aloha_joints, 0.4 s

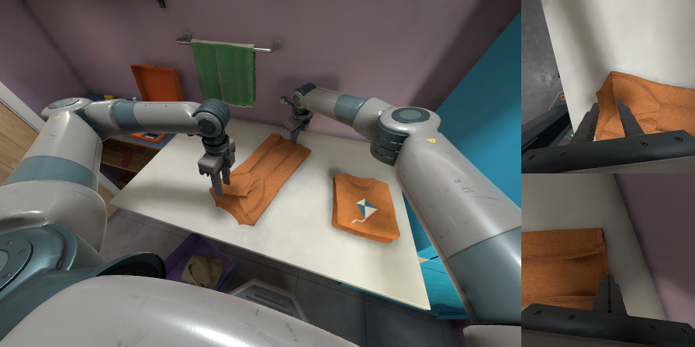R joints 88 -5 -104 44 -91 66 -9, 809 79 29, 26 7 -96, 85 -50 20, 2. L joints 80 54 -82 135 89 -97 -11, 418 255 82, -7 4 -100, 100 -3 -7, 43. Torso joints 630. Base. Head 18 50. Camera 129 26 571, 61 20 -77, 31 -95 0
[1.388, 0.944, -1.425, 2.359, 1.553, -1.700, -0.190, 0.33, 1.534, -0.095, -1.821, 0.763, -1.586, 1.143, -0.159, 0.01, 0.630, 0.000, 0.000, 0.000, 0.313, 0.874]

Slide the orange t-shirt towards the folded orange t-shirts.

[1.388, 0.944, -1.425, 2.359, 1.553, -1.700, -0.190, 0.33, 1.532, -0.097, -1.824, 0.757, -1.591, 1.139, -0.194, 0.01, 0.630, 0.000, 0.000, 0.000, 0.313, 0.874]
